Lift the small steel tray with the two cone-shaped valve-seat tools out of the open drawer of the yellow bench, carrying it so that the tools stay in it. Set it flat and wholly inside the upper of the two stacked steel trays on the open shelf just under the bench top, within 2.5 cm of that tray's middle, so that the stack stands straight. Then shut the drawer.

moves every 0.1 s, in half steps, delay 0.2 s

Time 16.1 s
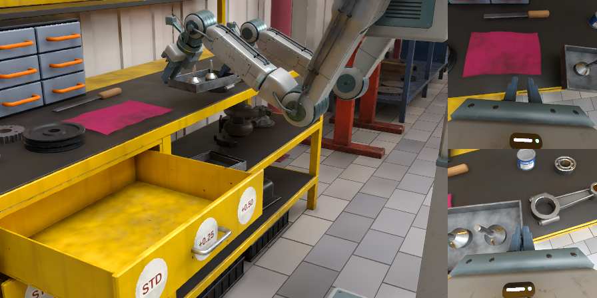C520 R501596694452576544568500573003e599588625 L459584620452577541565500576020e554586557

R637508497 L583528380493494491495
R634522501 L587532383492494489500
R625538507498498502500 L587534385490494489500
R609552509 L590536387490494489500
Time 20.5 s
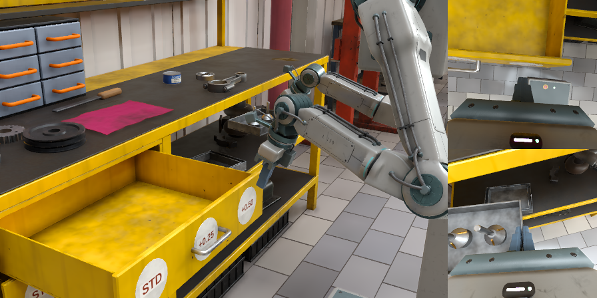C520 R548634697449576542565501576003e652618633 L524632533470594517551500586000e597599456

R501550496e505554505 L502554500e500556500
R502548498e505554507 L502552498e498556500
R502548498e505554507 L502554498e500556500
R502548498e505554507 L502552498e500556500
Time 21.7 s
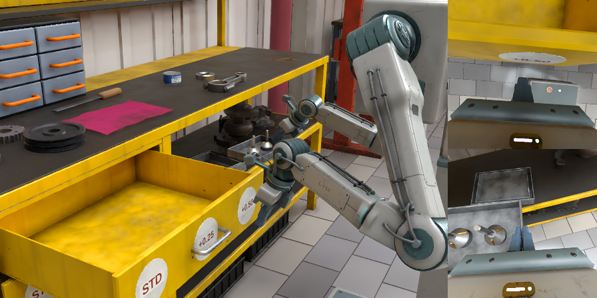C520 R548661698449576542565501576003e652645633 L524659533470594517551500586000e597626456

R502532498e504550510 L502536500e491550495
R502520498e504536510 L502524500e491538497
hold
hold
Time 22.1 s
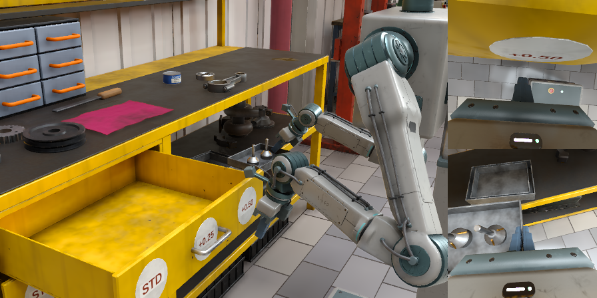C520 R548669697449576542565501576003e652653633 L524667533470594517551500586000e597634456

hold
hold
R494502503
R485510510
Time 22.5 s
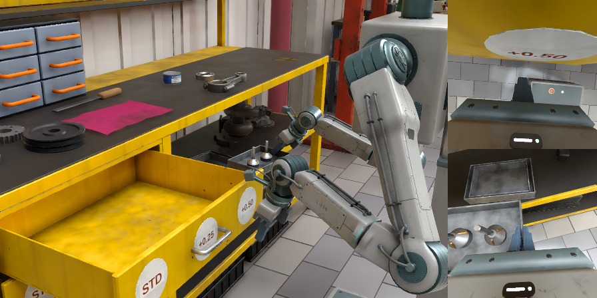C520 R548671697449576542565501576003e652656633 L524668533470594517551500586000e596637456

R471520525
R459530535
R443540549
R429548562
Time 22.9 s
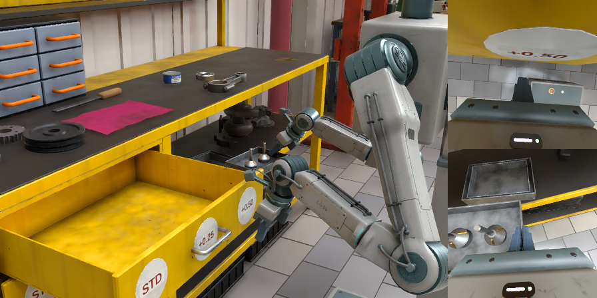C520 R545673700450576542565501576003e650656634 L524668533470594517551500586000e596637456

R416548572
R409544579
R404532584
R402518586497500505500
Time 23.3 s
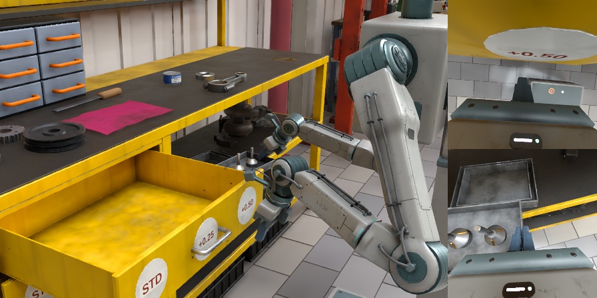C520 R534682710450576542565501576003e639655639 L524668533470594517551500586000e596637456

R398506589
R398498589
R400494588497500505500
R406494583
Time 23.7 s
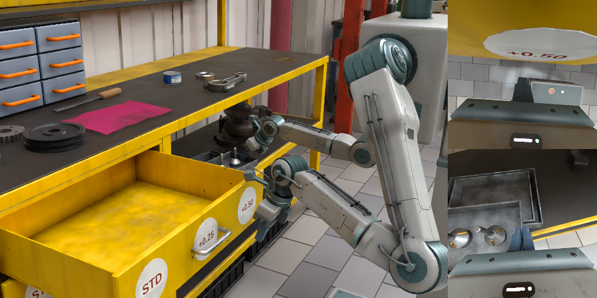C520 R518687724450576542565501576003e622650649 L524668533470594517551500586000e596637456

R418494573
R430494559
R448494544497500505500
R464492530
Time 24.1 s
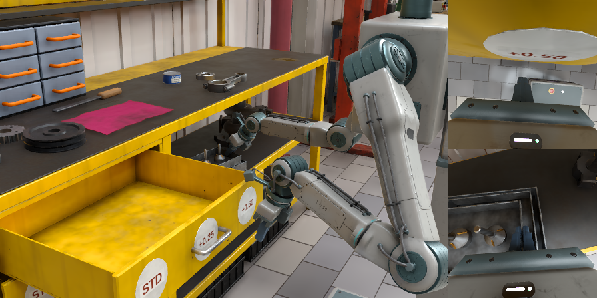C520 R503688738450576542565501576003e604639660 L524668533470594517551500586000e596637456

hold
hold
R498492500
hold
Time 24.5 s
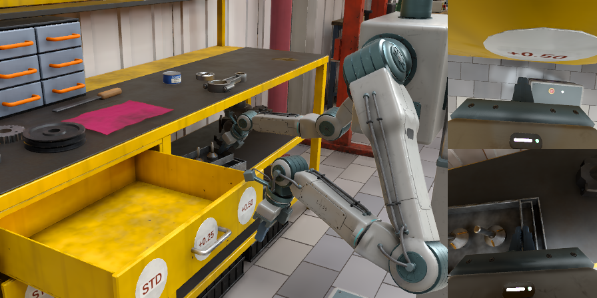C520 R497688743450576542565501576003e595631665 L524668533470594517551500586000e596637456

hold
hold
R502504498
R502518498
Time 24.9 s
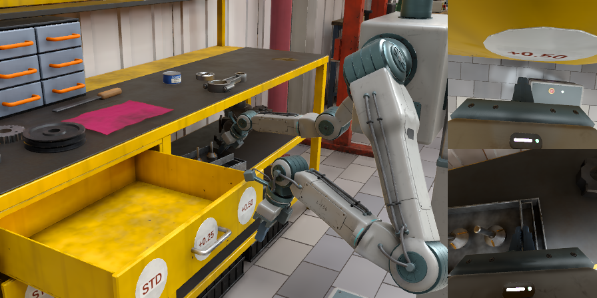C520 R496688743450576542565501576003e595631665 L524668533470594517551500586000e596637456

R502532498
R502538498
R502536498
R503530495
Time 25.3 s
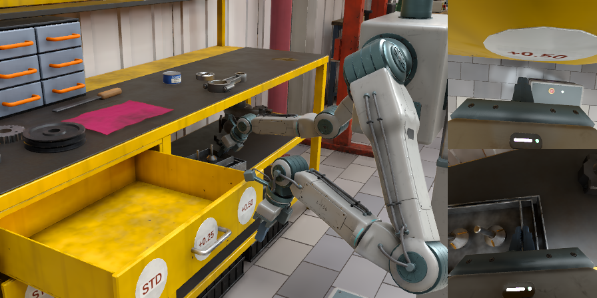C520 R496692743450576542566501575003e594630665 L524668533470594517551500586000e596637456

R501520496
R501512496
hold
R502500498
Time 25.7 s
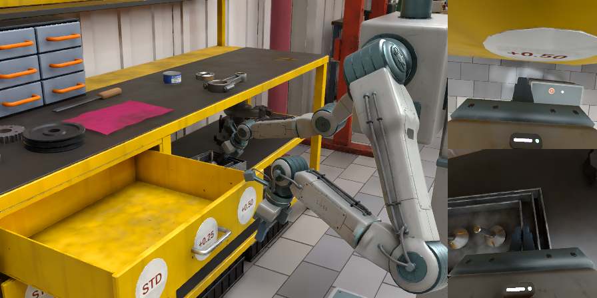C520 R497698743450576542566501576003e592628666 L524668533470594517551500586000e596637456

hold
R502494498
hold
hold
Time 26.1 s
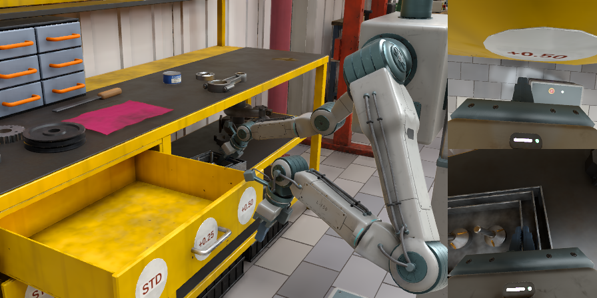C520 R496699743450576542565502576003e591627667 L524668533470594517551500586000e596637456

R502494498496500503517
hold
hold
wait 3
R504498497498500502500
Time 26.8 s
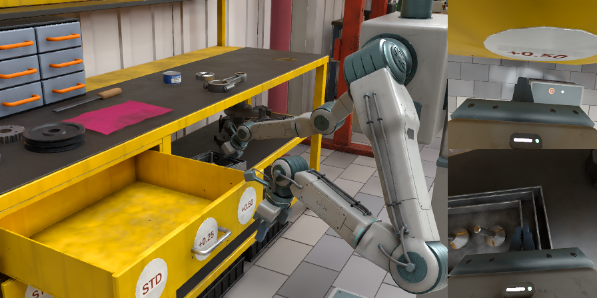C520 R496699743450576542565502576003e591627667 L524668533470594517551500586000e596637456

hold
R502492498
R502476500
R504454497
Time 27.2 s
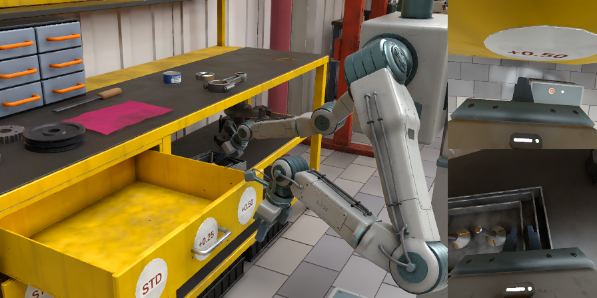C520 R496698743449576541565504576020e591627667 L524668533470594517551500586000e596637456

R510434496
R528430484502502500500
R562444466502502498500
R593462447504504497504
